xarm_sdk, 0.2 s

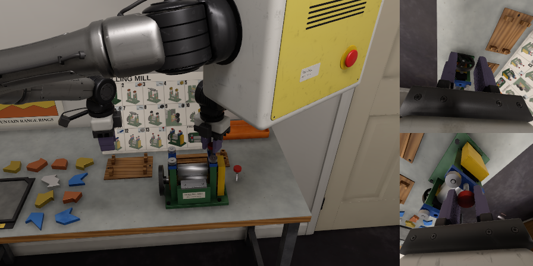R 231 5 204, -1 -1 -100, -94 -35 1, 26. L 371 273 249, 0 0 -100, 88 -47 0, 31. Base. Camera -422 521 830, 66 -48 -57, -59 -81 -1
right.set_servo_cartesian([231.1, 5.3, 203.9, 179.3, -0.4, -69.7])
right.set_gripper_position(239)
left.set_servo_cartesian([370.8, 273.0, 249.3, 179.9, 0.2, 61.8])
left.set_gripper_position(280)
base.move(0.0, 0.0, 0.0)

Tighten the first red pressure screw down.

right.set_servo_cartesian([231.8, 4.2, 203.9, 179.6, -1.0, -95.2])
right.set_gripper_position(3)
left.set_servo_cartesian([371.3, 272.2, 249.4, 179.8, 0.1, 61.8])
base.move(0.0, -0.2, 0.0)
